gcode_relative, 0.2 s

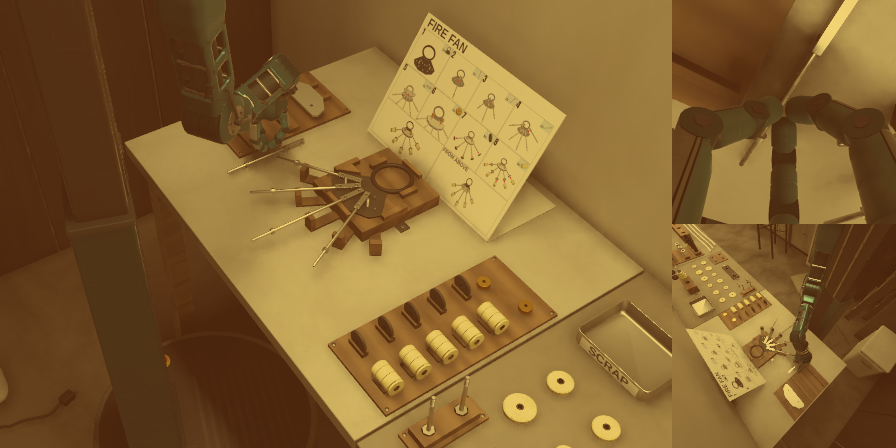R 234 284 45, -1 2 -100, 31 -95 -2, 4, tips 0 -10 152, 9 5 152, -9 5 152. Base. Camera -40 -1200 1324, 20 67 -71, 96 -27 1

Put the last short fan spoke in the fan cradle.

G91 G1 X-0.1 Y-0.8 Z-10.3 A0.8 B0.2 C0.2 S3.6
